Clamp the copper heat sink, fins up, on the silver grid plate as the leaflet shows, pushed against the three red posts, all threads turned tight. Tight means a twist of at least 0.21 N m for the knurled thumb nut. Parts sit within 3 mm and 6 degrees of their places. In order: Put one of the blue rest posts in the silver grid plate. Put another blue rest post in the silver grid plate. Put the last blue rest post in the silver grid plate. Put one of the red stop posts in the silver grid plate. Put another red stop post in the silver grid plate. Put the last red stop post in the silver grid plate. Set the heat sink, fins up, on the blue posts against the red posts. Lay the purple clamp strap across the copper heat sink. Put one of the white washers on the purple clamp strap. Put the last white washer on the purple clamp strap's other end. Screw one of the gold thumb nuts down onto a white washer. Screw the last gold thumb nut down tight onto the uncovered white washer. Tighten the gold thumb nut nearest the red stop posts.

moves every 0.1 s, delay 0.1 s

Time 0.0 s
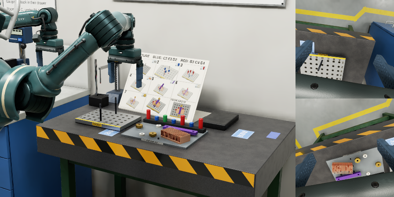C517 R479603637500600500419500558110e469545563 L405603693500600501419500558110e332560710

hold
R500497500 L500497500
R500490500e500491500 L500490500e500491500
R500482500e500482500 L500482500e500482500
R500479500e500478500 L500479500e500478500
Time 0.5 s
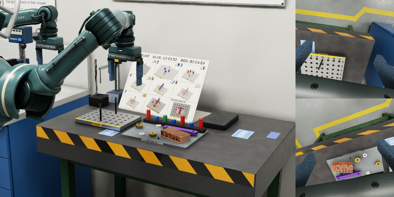C517 R479600637500600500419500558110e469543563 L405600693500600500419500558110e332559710

R500482500e501480500 L500482500e500480500
R500488500e501486500 L500488500e500486501
hold
hold
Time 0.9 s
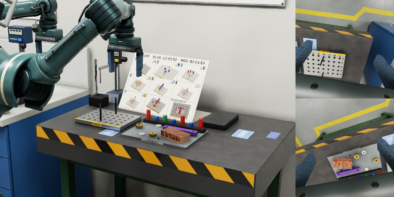C517 R479593637500600500419500558110e469535563 L405593693500600501419500558110e332551710

hold
hold
hold
B501500498
B504499491
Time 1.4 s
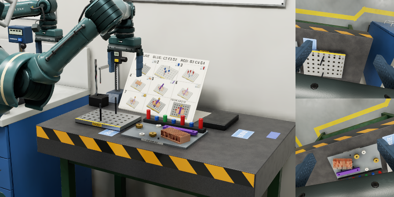C517 R479593637500600500419500558110e469535563 L405593693500600501419500559110e333551710

B509497481
B515495469
B521493457
B525491447
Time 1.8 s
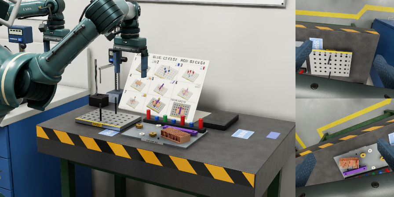C517 R486593631500600500423500564110e470535560 L415593692500600501423500564110e341551713

L501500500 B528489439
B532488432
B534487427
B536486423
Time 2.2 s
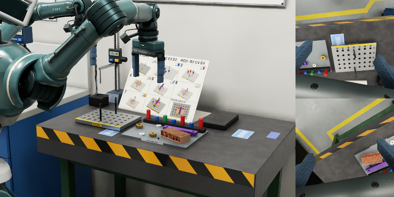C517 R501593614500600500436500577110e472535547 L443593687500600501436500577110e373551721

B537485421
B536486421
B535486423
B534487426
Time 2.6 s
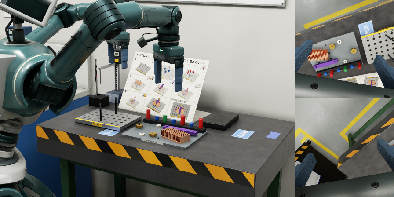C517 R515593589499600500456500590110e471535530 L476593673500600500456500590110e415551723

B532488432
B529489439
B524491447
B520493457
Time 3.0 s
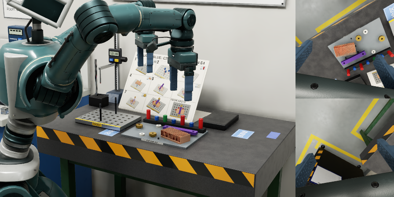C517 R523593563499600500476500597110e466535514 L503593654500600500477500597110e459551714

B515495468
B510497480
B504499491
hold
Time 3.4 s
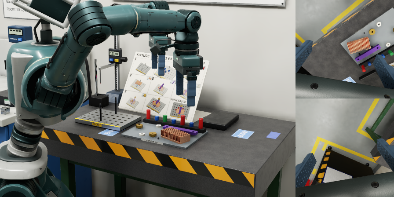C517 R524593555499600500483500599110e465535510 L510593647500600501483500599110e470551710

hold
hold
hold
hold
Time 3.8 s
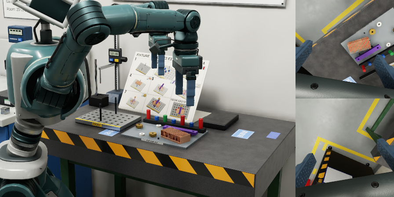C517 R524593555499600500483500599110e464535510 L510593647500600500483500599110e470551710

hold
L503508510500500499460
L507516521500500498460
L509524531500500497460
L511529537501500496460
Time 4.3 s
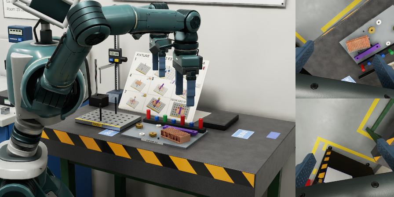C517 R524593555499600500483500599110e464535510 L511596651502600500483500599101e469553713

L512532540501500496460
L512532540501500496460
L512533540501500496460e484517522
L512532539501500496463
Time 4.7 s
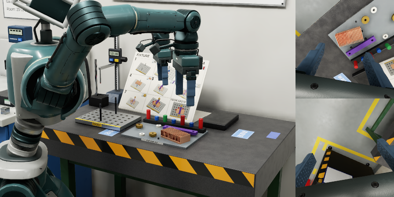C517 R524593555499600500483500599110e464535510 L516610668508600501483500599065e464562724

L512532539501500495500
L513532540501500495500
L513532541501500496500
L512532540501500496500
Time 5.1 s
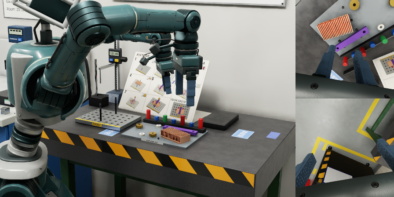C517 R524593555499600500483500599110e464535510 L522624685514599503483500599029e457570733

L512532540501500495500
L512532539500500495500
L512533538500500496500e491514507
L511534533501500496500e493511505
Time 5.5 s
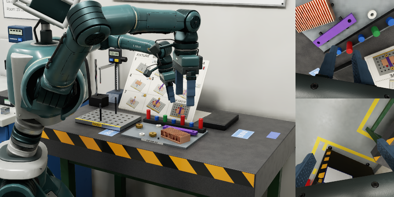C517 R524593555499600500483500599110e464535510 L527638702520598503484500599028e451577738

L507531523
L503525512
L501514504
hold
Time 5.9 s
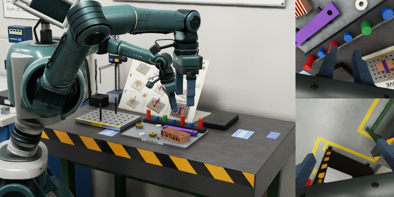C517 R524593555499600500483500599110e464535510 L531651712523597504484500599028e450582740

hold
hold
L500506501
L500513501500500499500
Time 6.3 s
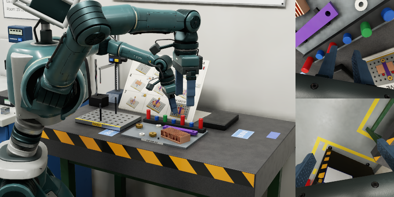C517 R524593555499600500483500599110e464535510 L531652712524597504484500599028e450582739

L499516501
L499515501
L499513501
L500512500
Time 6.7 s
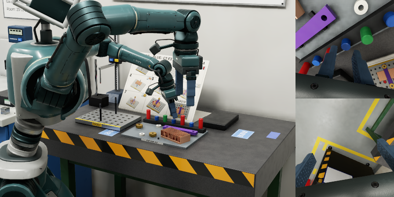C517 R524593555499600500483500599110e464535510 L530658713524597504484500599028e450585740

L500511500
L500509500
L500505500
hold
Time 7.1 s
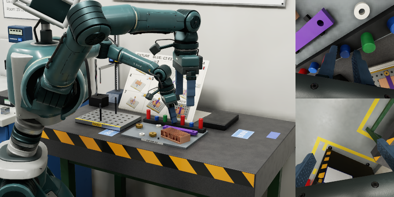C517 R524593555499600500483500599110e464535510 L530662713524597504484500599028e451587739

hold
L500500500500500500473
hold
hold
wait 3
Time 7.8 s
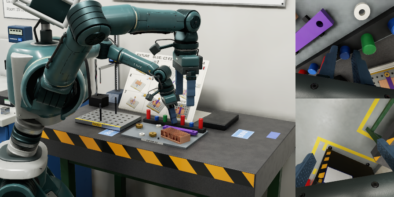C517 R524593555499600500483500599110e464535510 L530663713524597504484500599022e451587739

hold
hold
L500497500
L500485500
L498472500500499500500
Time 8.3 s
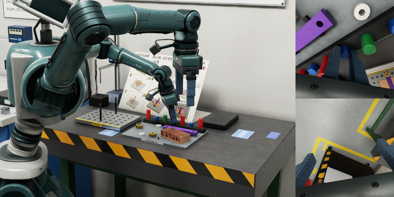C517 R524593555499600500483500599110e464535510 L530663713524597504484500599017e451587739

L489461503500497500500
L478458507500495500500
L464467511500493500500
L453482514500492501500e456496514
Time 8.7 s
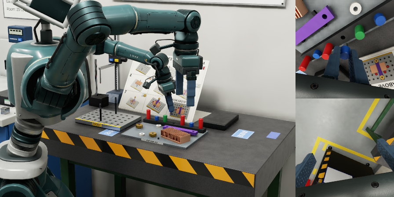C517 R524593555499600500483500599110e464535510 L526648714525597505480500598017e444582742

L448494516500492501500e449501513
L446502516500492501500
L445507516500492501500
L446508516500491500500
